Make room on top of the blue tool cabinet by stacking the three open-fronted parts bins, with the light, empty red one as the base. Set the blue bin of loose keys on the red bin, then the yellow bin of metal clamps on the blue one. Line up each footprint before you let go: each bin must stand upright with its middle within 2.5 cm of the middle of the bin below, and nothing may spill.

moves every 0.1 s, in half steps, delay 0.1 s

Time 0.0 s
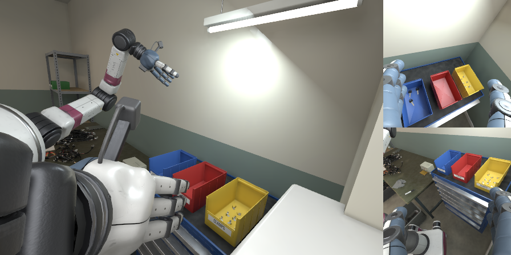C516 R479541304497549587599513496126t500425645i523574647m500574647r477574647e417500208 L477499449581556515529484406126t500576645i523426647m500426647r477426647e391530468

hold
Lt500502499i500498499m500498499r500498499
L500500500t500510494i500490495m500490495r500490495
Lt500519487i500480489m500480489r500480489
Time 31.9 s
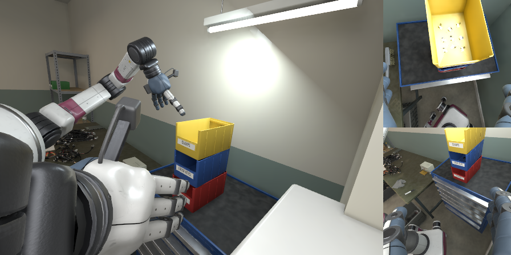C516 R479541304497549587599513496126t500425645i523574647m500574647r477574647e417500208 L481530421543587526553499415126t500594633i523408635m500408635r477408635e407514458

hold
hold
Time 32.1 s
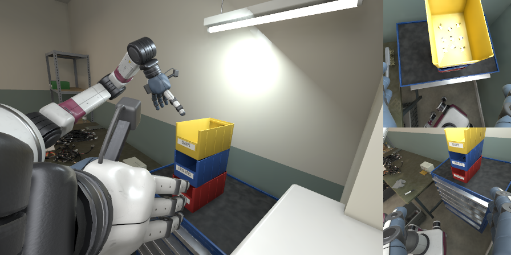C516 R479541304497549587599513496126t500425645i523574647m500574647r477574647e417500208 L481530421543587526553499415126t500594633i523408635m500408635r477408635e407514458

hold
hold
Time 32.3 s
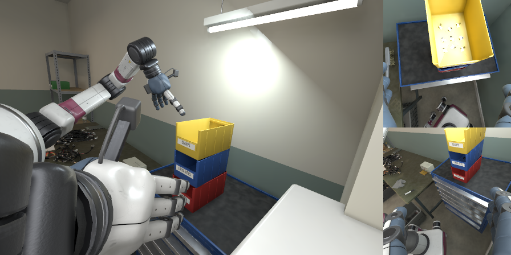C516 R479541304497549587599513496126t500425645i523574647m500574647r477574647e417500208 L481530421543587526553499415126t500594633i523408635m500408635r477408635e407514458

done
